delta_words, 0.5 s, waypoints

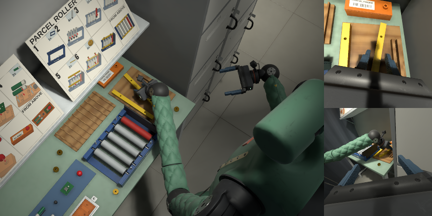R 370 1545 862, -97 19 -14, -14 2 99, 110. L -24 1708 906, -44 76 48, 74 0 67, 43. Base. Camera 1742, 5 90 42, 100 -5 0

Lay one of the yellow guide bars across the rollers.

R right 0 L left 3 down 6 away 3 close 40 B500500500
